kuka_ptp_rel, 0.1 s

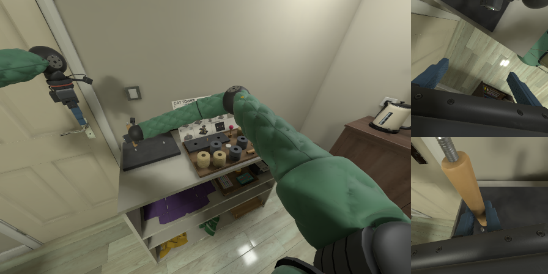R joints 95 16 -113 88 -146 45 86, 971 123 969, 77 29 -57, 35 -94 0, 20. L joints 110 45 -99 92 104 -94 157, 839 262 1202, 0 0 -100, -94 -34 0, 110. Torso joints 691. Base. Head -22 34. Camera 149 -30 1467, 76 -31 -57, -38 -93 1

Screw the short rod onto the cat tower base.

R: PTP_REL {A1 -0.20, A2 0.12, A3 0.18, A4 0.39, A5 -0.77, A6 0.33, A7 0.46}
R: GRIP(0.5)
